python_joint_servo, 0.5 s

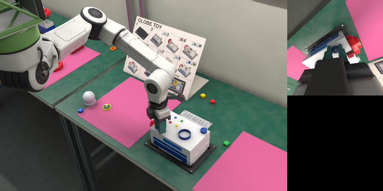R joints -34 86 119 102 -79 -63 121, 719 -102 110, 0 0 -100, 22 97 0, 23. Torso joints 536. Base. Camera 142 -854 1068, 43 64 -64, 78 -62 -8
arm.servo_j([-0.600, 1.501, 2.076, 1.782, -1.381, -1.095, 2.121])
arm.gripper.move(0.023)
torso.move(0.536)
base.move(0.000, 0.000, 0.000)

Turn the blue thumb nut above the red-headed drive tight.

arm.servo_j([-0.579, 1.534, 2.107, 1.777, -1.411, -1.056, 2.671])
arm.gripper.move(0.034)
torso.move(0.535)
